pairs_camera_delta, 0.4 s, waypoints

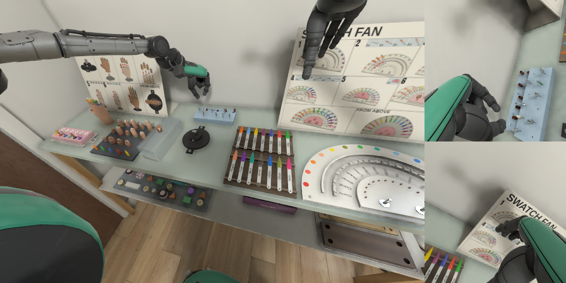R 214 -177 350, 10 70 71, 40 -68 61, 96, tips 15 -12 123, 21 106 124, 4 106 125, -13 107 122, -28 104 102. L -43 -181 597, 7 55 83, -85 46 -24, 5, tips 15 -33 125, 16 -61 125, 6 -44 74, -10 -40 66, -22 -39 60. Camera 404, -10 -70 -71

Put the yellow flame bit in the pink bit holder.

R: position x=-1 y=+0 z=+0 rotation rx=+0.0 ry=+0.0 rz=+0.1 | L: position x=+14 y=+40 z=+47 rotation rx=+0.9 ry=+1.4 rz=+0.5 grip=+1 thumb thumb_x=+0 thumb_y=+0 thumb_z=+0 index index_x=+0 index_y=+0 index_z=+0 middle middle_x=+0 middle_y=+0 middle_z=-1 ring ring_x=+0 ring_y=+0 ring_z=+0 little little_x=+0 little_y=+0 little_z=+0
